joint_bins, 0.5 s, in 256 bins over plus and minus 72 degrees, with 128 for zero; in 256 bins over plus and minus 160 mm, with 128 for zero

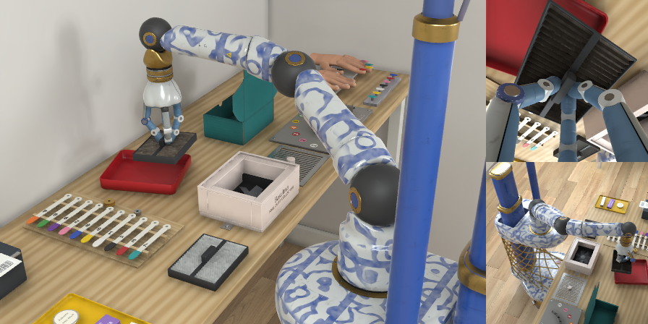R joints 34 68 82 54 113 -98 1, 645 -70 120, -2 0 -100, -95 -32 2, 5, tips 0 -16 146, 3 6 145, -7 6 143. Torso joints 455. Base. Camera -359 961 815, 53 -70 -47, -80 -59 -2

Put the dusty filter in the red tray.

117 137 123 110 122 131 110 24 127 129 127 129 127 128 128 128 128 128 128 128 128
